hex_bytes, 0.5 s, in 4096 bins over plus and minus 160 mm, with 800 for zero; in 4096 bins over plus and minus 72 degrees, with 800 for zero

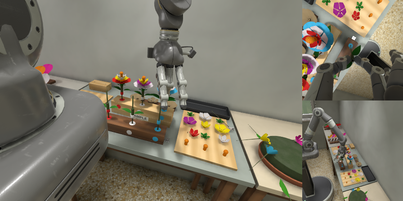R 63 227 479, 2 100 -7, 21 -7 -98, 8, tips 0 -17 176, 30 110 168, 0 14 178, -30 111 167. Base. Camera 451, 4 49 87, 100 -8 0

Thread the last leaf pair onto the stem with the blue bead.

8017E499F800800800FFF800800800800800800800800800800800800800800800
